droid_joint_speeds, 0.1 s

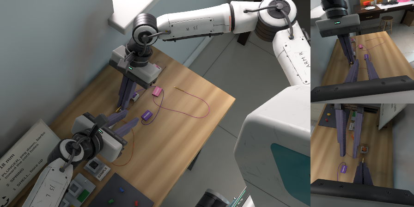R joints 97 36 -104 81 -62 66 -55, 536 -112 30, -2 42 -91, 100 4 0, 2. L joints 110 21 -129 93 -11 24 -76, 483 -79 59, 3 -76 -64, -100 -3 -1, 28. Torso joints 258. Base. Camera 220 162 907, 25 -35 -90, -78 -63 2

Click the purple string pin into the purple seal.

[0.00, 0.00, 0.00, 0.01, 0.00, 0.00, 0.01, 1.00, -0.17, -0.36, 0.13, -0.20, -0.02, -0.03, 0.05, 0.78, 0.000, 0.000, 0.000, 0.00]
